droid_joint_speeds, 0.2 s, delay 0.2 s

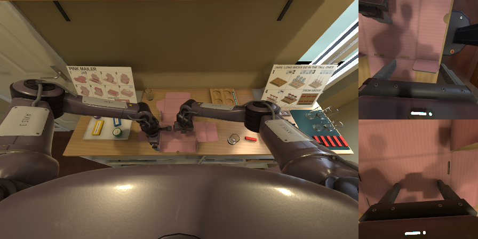R joints 60 13 -101 71 -58 -28 143, 456 -26 16, 14 0 -99, 0 -100 0, 95. L joints 78 33 -123 101 -49 -14 64, 372 128 57, -1 -7 -100, -100 0 1, 110. Torso joints 928. Base. Head 0 60. Camera 116 0 762, 50 0 -87, 0 -100 0

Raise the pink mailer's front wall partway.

[0.00, -0.01, 0.00, -0.02, 0.00, 0.01, -0.01, 0.13, 0.13, 0.02, 0.10, -0.07, -0.04, -0.02, -0.06, 0.00, 0.000, 0.000, 0.000, 0.00, 0.00, 0.00]
